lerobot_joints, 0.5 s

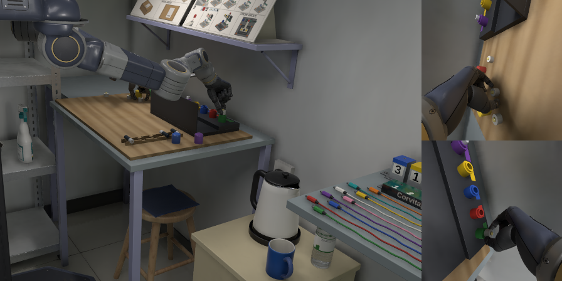R joints 4 74 -74 49 40 -56 4, 708 -12 926, 26 -33 -91, 78 63 0, 8, tips 15 30 124, 15 62 125, 6 45 63, -10 43 56, -22 42 51. L joints 70 89 -118 81 79 -20 -18, 562 433 868, 23 35 -91, -84 54 0, 20, tips 15 -22 124, 15 -71 125, 6 -43 74, -10 -41 65, -21 -39 59. Torso joints 577. Base. Camera -171 -1325 1368, 51 79 -34, 85 -51 8
{"right_j1.pos": 3.5, "right_j2.pos": 73.7, "right_j3.pos": -73.5, "right_j4.pos": 49.3, "right_j5.pos": 39.9, "right_j6.pos": -56.1, "right_j7.pos": 3.9, "right_grip.pos": 9, "right_thumb_x.pos": 15.4, "right_thumb_y.pos": 30.1, "right_thumb_z.pos": 124.2, "right_index_x.pos": 15.3, "right_index_y.pos": 62.1, "right_index_z.pos": 125.0, "right_middle_x.pos": 6.4, "right_middle_y.pos": 44.9, "right_middle_z.pos": 62.7, "right_ring_x.pos": -9.9, "right_ring_y.pos": 43.2, "right_ring_z.pos": 55.5, "right_little_x.pos": -21.9, "right_little_y.pos": 41.6, "right_little_z.pos": 50.5, "left_j1.pos": 70.1, "left_j2.pos": 89.2, "left_j3.pos": -117.5, "left_j4.pos": 81.2, "left_j5.pos": 78.8, "left_j6.pos": -19.5, "left_j7.pos": -18.4, "left_grip.pos": 21, "left_thumb_x.pos": 15.0, "left_thumb_y.pos": -22.4, "left_thumb_z.pos": 124.4, "left_index_x.pos": 14.8, "left_index_y.pos": -71.4, "left_index_z.pos": 125.2, "left_middle_x.pos": 6.4, "left_middle_y.pos": -43.3, "left_middle_z.pos": 74.0, "left_ring_x.pos": -9.8, "left_ring_y.pos": -40.5, "left_ring_z.pos": 65.5, "left_little_x.pos": -21.4, "left_little_y.pos": -38.8, "left_little_z.pos": 59.5, "t1.pos": 576.9, "forward.pos": 0.0, "left.pos": 0.0, "turn_left.pos": 0.0}

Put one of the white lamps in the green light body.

{"right_j1.pos": 3.8, "right_j2.pos": 73.7, "right_j3.pos": -73.2, "right_j4.pos": 49.4, "right_j5.pos": 41.0, "right_j6.pos": -55.9, "right_j7.pos": 2.4, "right_grip.pos": 10, "right_thumb_x.pos": 15.3, "right_thumb_y.pos": 28.1, "right_thumb_z.pos": 124.2, "right_index_x.pos": 15.3, "right_index_y.pos": 63.4, "right_index_z.pos": 125.0, "right_middle_x.pos": 6.4, "right_middle_y.pos": 44.9, "right_middle_z.pos": 62.7, "right_ring_x.pos": -10.1, "right_ring_y.pos": 43.4, "right_ring_z.pos": 55.4, "right_little_x.pos": -21.3, "right_little_y.pos": 41.2, "right_little_z.pos": 50.9, "left_j1.pos": 70.0, "left_j2.pos": 89.2, "left_j3.pos": -117.5, "left_j4.pos": 81.2, "left_j5.pos": 77.7, "left_j6.pos": -19.8, "left_j7.pos": -16.9, "left_grip.pos": 12, "left_thumb_x.pos": 15.0, "left_thumb_y.pos": -27.4, "left_thumb_z.pos": 124.4, "left_index_x.pos": 14.8, "left_index_y.pos": -66.4, "left_index_z.pos": 125.2, "left_middle_x.pos": 6.3, "left_middle_y.pos": -43.5, "left_middle_z.pos": 74.1, "left_ring_x.pos": -9.8, "left_ring_y.pos": -40.6, "left_ring_z.pos": 65.3, "left_little_x.pos": -20.8, "left_little_y.pos": -39.0, "left_little_z.pos": 58.7, "t1.pos": 576.9, "forward.pos": 0.0, "left.pos": 0.0, "turn_left.pos": 0.0}
